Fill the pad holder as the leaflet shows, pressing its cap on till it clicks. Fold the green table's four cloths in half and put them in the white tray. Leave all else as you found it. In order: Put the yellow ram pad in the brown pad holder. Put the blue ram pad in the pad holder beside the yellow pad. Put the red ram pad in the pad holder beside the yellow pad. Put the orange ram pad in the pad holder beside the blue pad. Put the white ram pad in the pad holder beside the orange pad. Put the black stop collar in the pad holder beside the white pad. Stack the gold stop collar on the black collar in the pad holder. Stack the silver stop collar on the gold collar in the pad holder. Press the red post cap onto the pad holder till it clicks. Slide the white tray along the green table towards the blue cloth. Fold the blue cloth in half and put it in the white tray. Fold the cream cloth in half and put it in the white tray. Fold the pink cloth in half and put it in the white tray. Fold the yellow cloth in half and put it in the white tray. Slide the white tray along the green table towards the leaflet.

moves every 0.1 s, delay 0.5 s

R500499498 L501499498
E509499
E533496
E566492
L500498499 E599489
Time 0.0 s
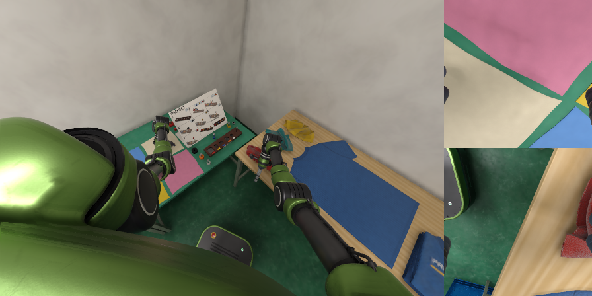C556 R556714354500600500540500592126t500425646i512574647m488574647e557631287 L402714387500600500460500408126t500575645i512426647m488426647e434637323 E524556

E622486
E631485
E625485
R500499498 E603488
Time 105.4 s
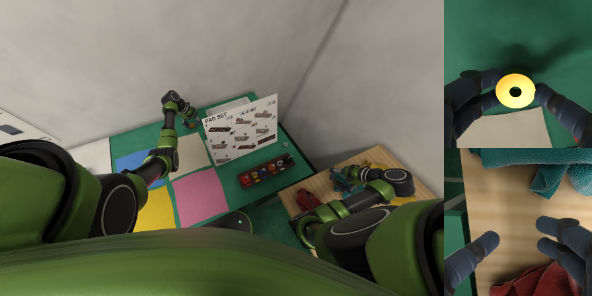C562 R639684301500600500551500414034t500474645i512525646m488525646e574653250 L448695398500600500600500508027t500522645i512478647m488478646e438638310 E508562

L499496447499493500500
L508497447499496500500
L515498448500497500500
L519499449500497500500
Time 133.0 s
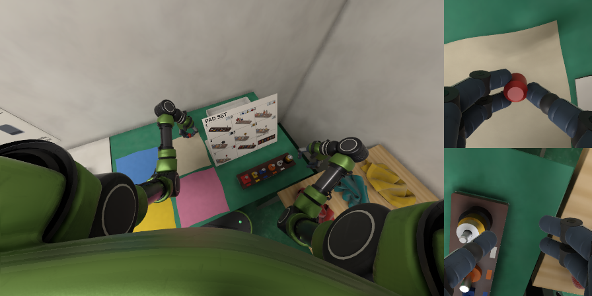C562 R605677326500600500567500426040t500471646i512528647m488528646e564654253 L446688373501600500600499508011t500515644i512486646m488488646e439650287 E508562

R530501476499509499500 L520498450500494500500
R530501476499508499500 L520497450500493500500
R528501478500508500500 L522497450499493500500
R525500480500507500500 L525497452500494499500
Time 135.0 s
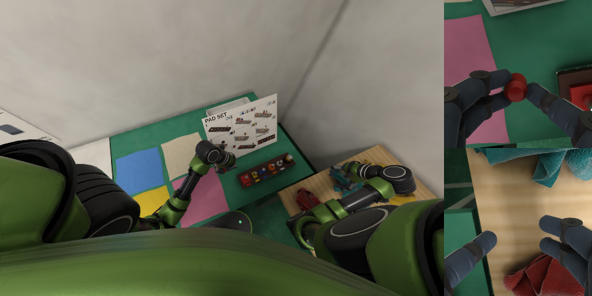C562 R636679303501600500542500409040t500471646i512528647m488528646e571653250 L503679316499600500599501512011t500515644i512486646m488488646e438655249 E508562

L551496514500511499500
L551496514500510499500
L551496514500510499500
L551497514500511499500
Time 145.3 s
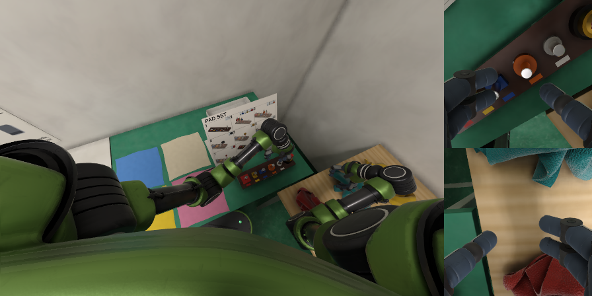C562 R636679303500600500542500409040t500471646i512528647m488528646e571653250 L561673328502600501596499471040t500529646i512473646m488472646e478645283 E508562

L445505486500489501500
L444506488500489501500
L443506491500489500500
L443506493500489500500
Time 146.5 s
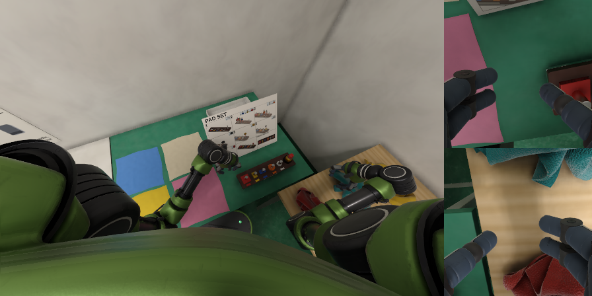C562 R636679303500600500542500409040t500471646i512528647m488528646e572653250 L501679316501600500599499513040t500529646i512473646m488472646e437655248 E508562

L449504523500491501500
L453504531500494501500
L459503539
L465501544500498501500
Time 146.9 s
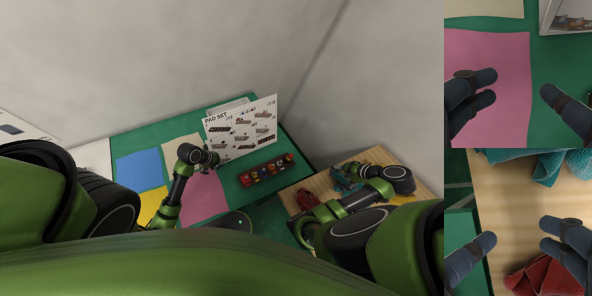C562 R636679303500600500542500409040t500471646i512528647m488528646e572653250 L484682318501600500597499525040t500529646i512473646m488472646e436653236 E508562

L471499548
L474498550
L476498551501499500500
L477498551
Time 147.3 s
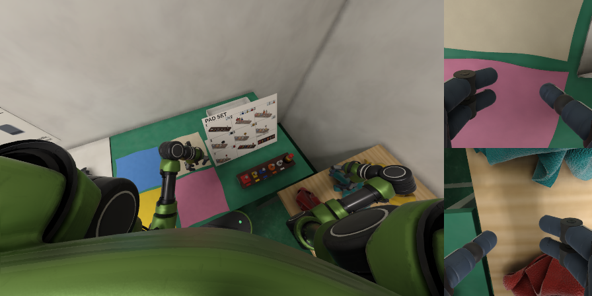C562 R636679303500600500542500409040t500471646i512528647m488528646e572653250 L463684326501600500593499538040t500529646i512473646m488472646e442654237 E508562

L478498551
L478498551500499501500
L480498552
L484498553501499500500
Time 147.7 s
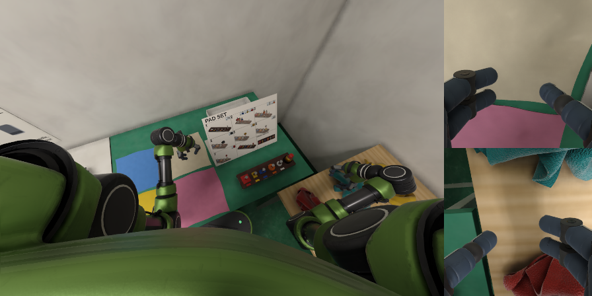C562 R636679303500600500542500409040t500471646i512528647m488528646e572653250 L453684340501600500592499539040t500529646i512473646m488472646e443656254 E508562

L493498553
L502497553502499499500
L515497550502500498500
L525497546503501496500
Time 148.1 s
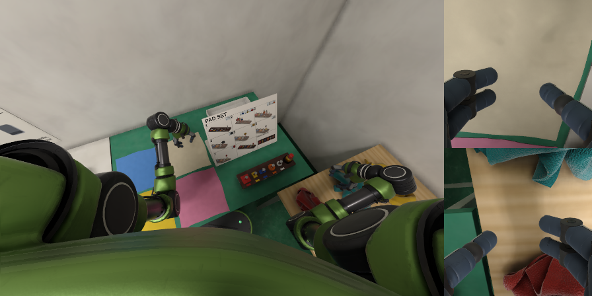C562 R636679303501600500542500409040t500471646i512528647m488528646e572653250 L444684361501600500592499540040t500529646i512473646m488472646e440654273 E508562

L535497541503501494500
L541497536503501494500
L544497533504501494500
L545497531504501494500
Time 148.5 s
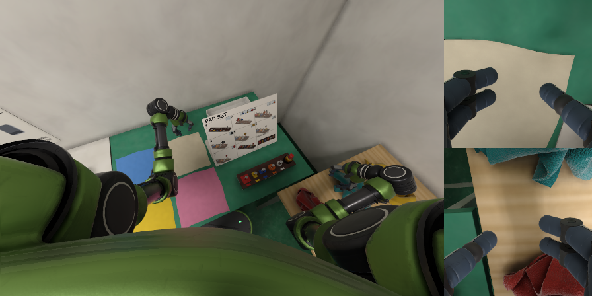C562 R636679303501600500542500409040t500471646i512528647m488528646e572653250 L441683381501600500591499541040t500529646i512473646m488472646e437649291 E508562

L541497528503501494500
L537498525503501495500
L528498519502501496500
L520498513502501497500
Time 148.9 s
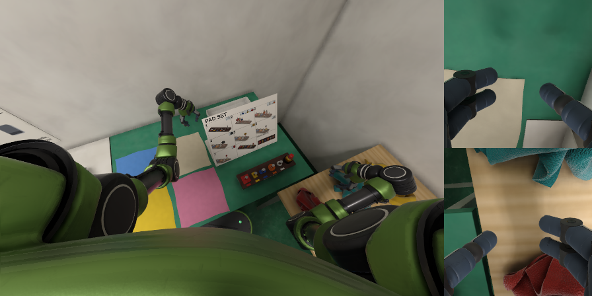C562 R636679303501600500542500409040t500471646i512528647m488528646e571653250 L452683396507600502591493540040t500529646i512473646m488472646e439643303 E508562

L510498506
L504499502
hold
hold
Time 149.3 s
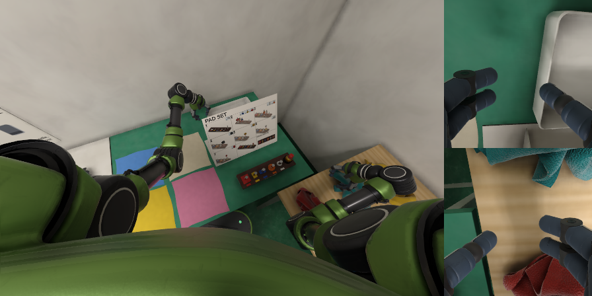C562 R636679303501600500542500409040t500471646i512528647m488528646e571653250 L467682407514599505591485538040t500529646i512473646m488472646e443637312 E508562

hold
L500502498500499500500t500498499i500501500m500501500
L501505497t500493498i500504499m500505499
L503510496499499501500t500498500i500501500m500501500
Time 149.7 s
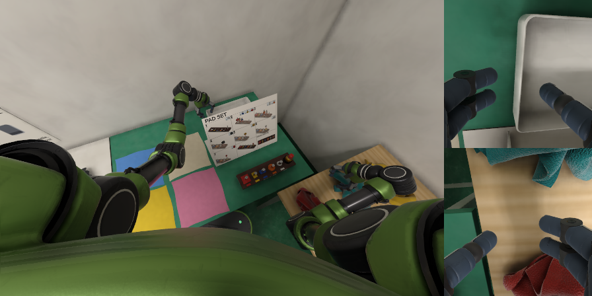C562 R636679302500600500542500409040t500471646i512528647m488528646e571653249 L473682411516598506591483537040t500529646i512473646m488472646e445635315 E508562

L505515496499499502500t500494499i500504499m500505499
L506519496499498502500t500499501i500501501m500502501
L506522496t500498500i500502500m500502500
L504522498500499501500t500492498i500506499m500507499
L503520499t500499500i500501500m500501500
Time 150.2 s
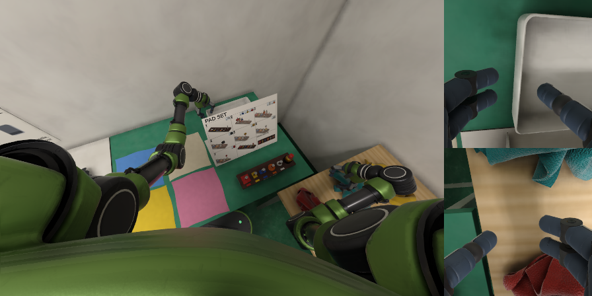C562 R636679302500600500542500409040t500471646i512528647m488528646e571653249 L473683411516598507591483538034t500526644i512475646m488474646e445635314 E508562

L502515500t500494499i500505499m500506499
L501510499t500504502i500499501m500499501
L500505499
Lm500497501
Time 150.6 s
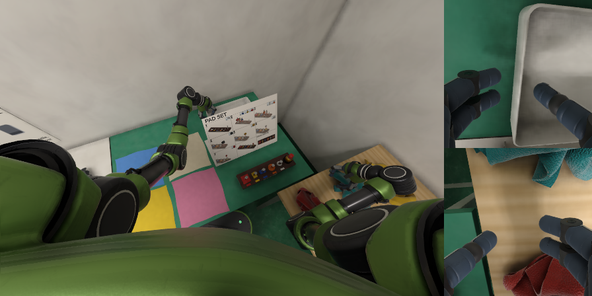C562 R636679303500600500542500409040t500471646i512528647m488528646e571653250 L475690410514599505590485540030t500523645i512476646m488476646e446636313 E508562

hold
Lm500499500
hold
Lt500495500i500504500m500504500
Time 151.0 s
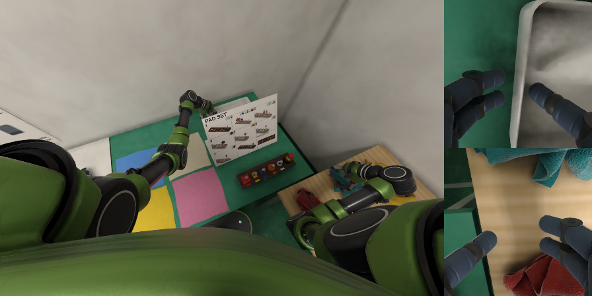C562 R636679302500600500542500409040t500471646i512528647m488528646e571653249 L476695410513599506590486540024t500520645i512479646m488480646e447636314 E508562

Lm500505500
Lt500494500i500505500m500505500
Lt500494500i500504500m500505500
Lt500495500i500504500m500505500
Lt500494500i500505500m500505500
Lt500494500i500505500m500505500
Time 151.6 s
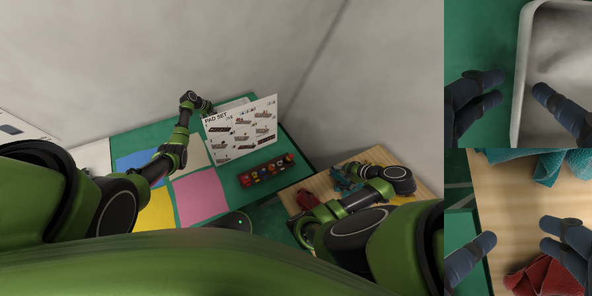C562 R636679303500600500542500409040t500471646i512528647m488528646e571653249 L476696410513599506590486540024t500521646i512480646m488480647e447636314 E508562

Lt500494500i500505500m500505500
Lt500494500i500505500m500505500
Lt500500499i500505500m500505500
Li500505500m500505500
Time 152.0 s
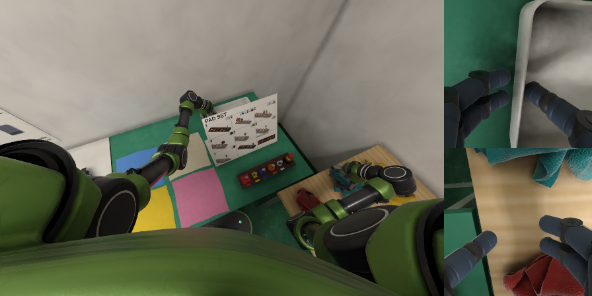C562 R636679303500600500542500409040t500471646i512528647m488528646e571653250 L476696410513599506590486540012t500514646i512485646m488486647e447636314 E508562

Lt500494498i500502499m500504499
Lt500484493i500508496m500509495
Lt500476488i500513493m500514492
Lt500475486i500516492m500517491
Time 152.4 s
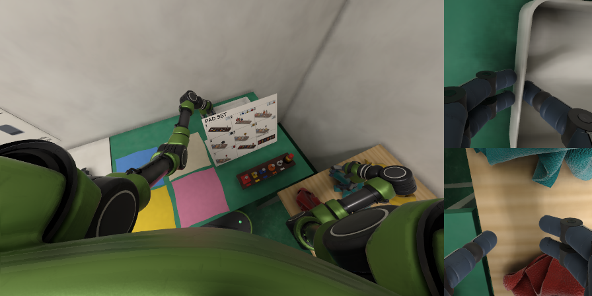C562 R636679303500600500542500409040t500471646i512528647m488528646e571653250 L476696410513599506590485540001t500509646i512491647m488491647e447636314 E508562

Lt500477487
Li500516492
hold
hold
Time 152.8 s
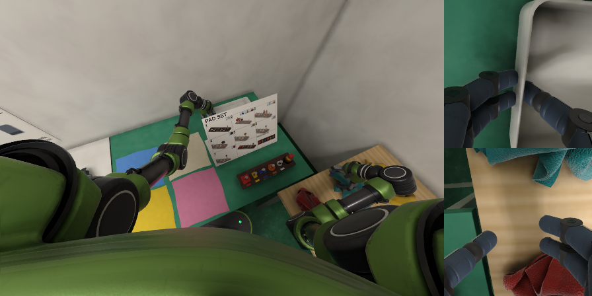C562 R636679303500600500542500409040t500471646i512528647m488528646e571653250 L476696410513599506590486540000t500508646i512492646m488493647e447636314 E508562

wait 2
L498498499
L496498500
L495499500
L494499501
L493499501
L492498501
L492498501
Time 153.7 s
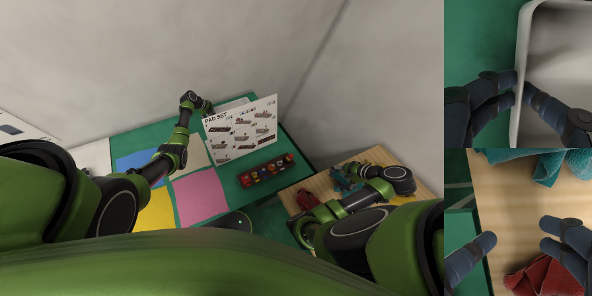C562 R636679302500600500542500409040t500471646i512528647m488528646e571653249 L476696410513599506590486540000t500507645i512493646m488493646e447636314 E508562

L493499501
L493499501
L493498501
L494498500
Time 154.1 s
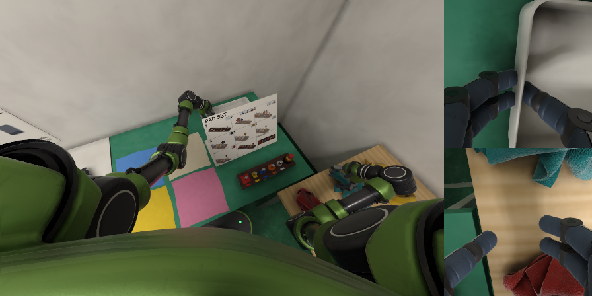C562 R636679302500600500542500409040t500471646i512528647m488528646e571653249 L474696411513599506591486540000t500507645i512493646m488493646e446635314 E508562

hold
Lm500518491
L499499499
hold
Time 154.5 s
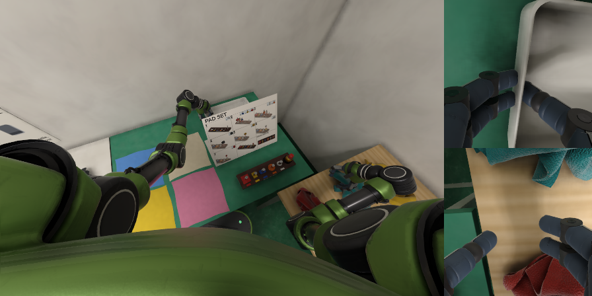C562 R636679302500600500542500409040t500471646i512528647m488528646e571653249 L472696411513599505591486540000t500507645i512493646m488493647e445635315 E508562

hold
L497499501
L493499502
L487499505500499500500
L483499506
L479498508
L476498509
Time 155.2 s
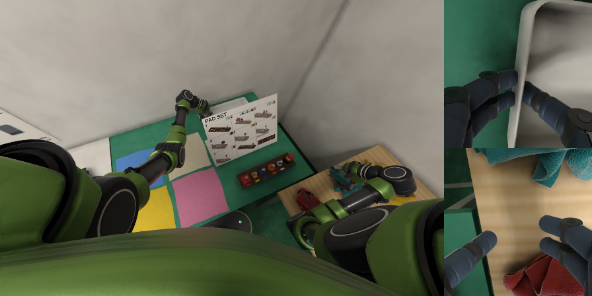C562 R636679302500600500542500409040t500471646i512528647m488528646e571653249 L471696411513599506591486540000t500507645i512493646m488492647e445635315 E508562

L474499510500499500500
L474499509
L473498506
L472498503t500478488m500520490
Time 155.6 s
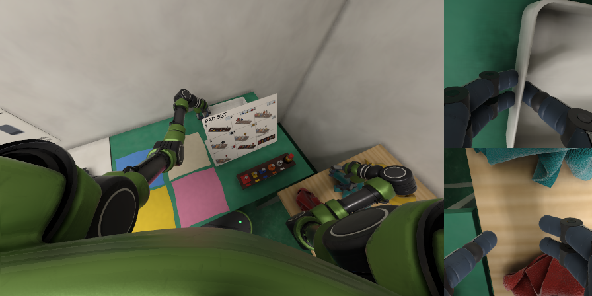C562 R636679302500600500542500409040t500471646i512528647m488528646e571653249 L467696413513599505590486540000t500507645i512493646m488492647e443633317 E508562

L472499498
L473499495
L474499491
L474499490500501500500
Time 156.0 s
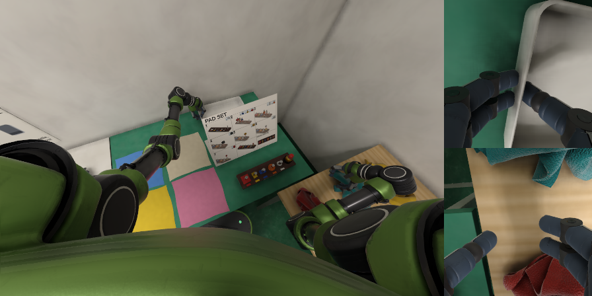C562 R636679302500600500542500409040t500471646i512528647m488528646e571653249 L460696416513599505590486541000t500507645i512493646m488492647e440629321 E508562

L474499489
L474499488
L474499488
L475499488500501500500
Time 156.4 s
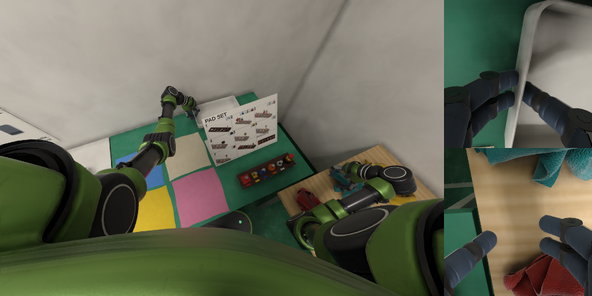C562 R636679302500600500542500409040t500471646i512528647m488528646e571653249 L449696417513599505590486541000t500507645i512493646m488492647e435628322 E508562

L474499488
L474499488
L474499488
L475499488501501500500
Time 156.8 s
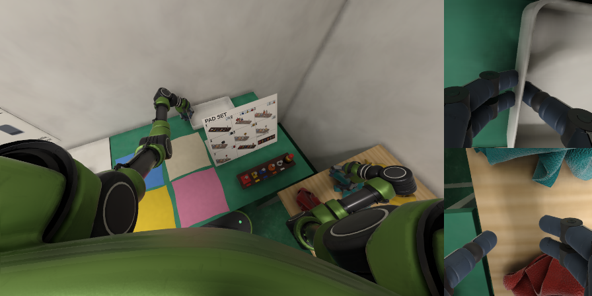C562 R636679302500600500542500409040t500471646i512528647m488528646e571653249 L440696414513599505590486540000t500507645i512493646m488492646e431630319 E508562

L475499488
L475499489500501500500
L474499489
L474499489
